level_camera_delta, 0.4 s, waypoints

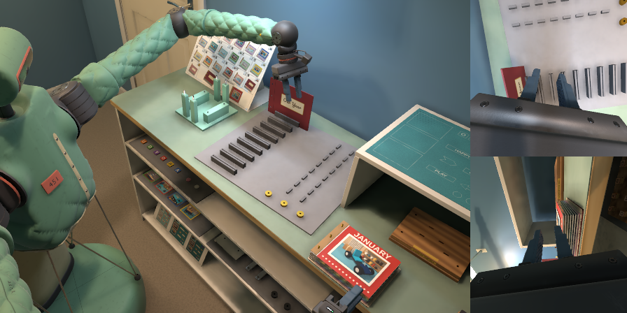R 300 875 473, 74 0 67, 11 99 -12, 22. L 209 744 1135, 21 93 -28, -89 6 -45, 31. Base. Camera 1758, 1 67 74, 100 -1 0

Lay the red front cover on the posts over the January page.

R500500500500500500500 L482495634488459500500 B500500500
